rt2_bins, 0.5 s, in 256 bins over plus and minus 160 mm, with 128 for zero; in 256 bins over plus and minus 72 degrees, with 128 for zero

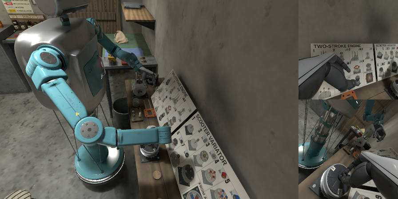R 463 -257 124, 0 0 -100, -28 96 0, 5, tips 16 33 124, 16 62 126, 7 45 62. L 432 90 231, 19 -72 -67, -97 -25 0, 15, tips 15 -26 124, 15 -69 125, 6 -44 74. Base. Camera 445 -732 836, -1 75 -66, 100 6 6

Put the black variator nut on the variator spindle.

0 128 127 127 128 128 96 255 129 130 127 128 125 126 128 128 128 128 128 128 128 128 128 215 128 128 128 128 128 128 128 128 128 128 128 128
